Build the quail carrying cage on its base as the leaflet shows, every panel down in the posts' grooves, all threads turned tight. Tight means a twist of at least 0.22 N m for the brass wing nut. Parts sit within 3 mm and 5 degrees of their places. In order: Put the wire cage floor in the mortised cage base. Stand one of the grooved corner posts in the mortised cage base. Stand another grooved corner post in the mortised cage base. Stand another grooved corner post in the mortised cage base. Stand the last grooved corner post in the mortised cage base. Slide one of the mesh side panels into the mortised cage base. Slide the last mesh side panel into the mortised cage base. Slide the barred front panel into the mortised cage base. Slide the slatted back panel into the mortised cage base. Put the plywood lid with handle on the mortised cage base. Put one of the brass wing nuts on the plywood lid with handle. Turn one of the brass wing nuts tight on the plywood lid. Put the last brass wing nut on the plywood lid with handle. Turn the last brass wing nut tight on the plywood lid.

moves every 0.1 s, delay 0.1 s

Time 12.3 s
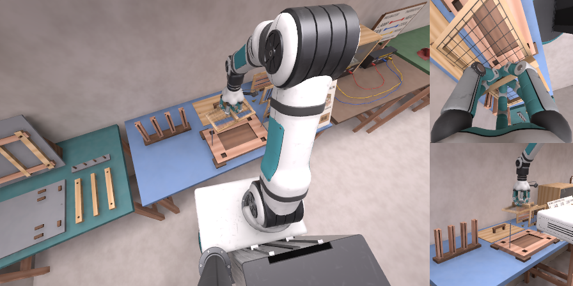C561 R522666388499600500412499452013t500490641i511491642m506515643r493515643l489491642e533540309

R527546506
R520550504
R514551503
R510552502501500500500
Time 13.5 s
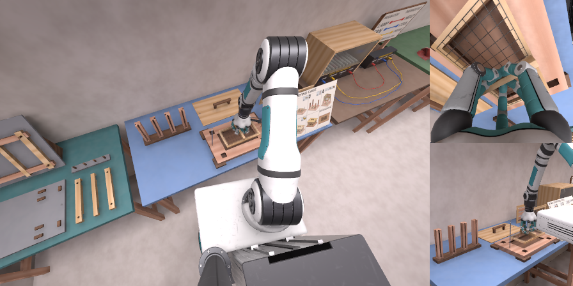C561 R538716392500600500409500460013t500490641i511491642m506515643r493515643l489491642e538566340

hold
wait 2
R498509499500500501500
R496516499499500502500
R497516499
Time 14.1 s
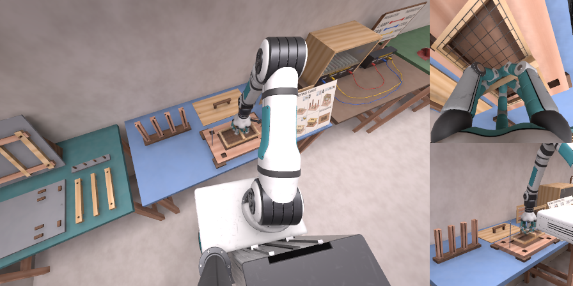C561 R537717392499600500408499460013t500490641i511491642m506515643r493515643l489491642e538567341

R499512500
R500510499
R500508499
hold
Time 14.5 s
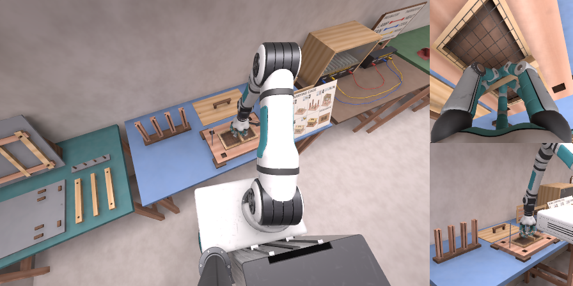C561 R536722391498600499409498460013t500490641i511491642m506515643r493515643l489491642e538571343

hold
hold
R501503499
R501505499
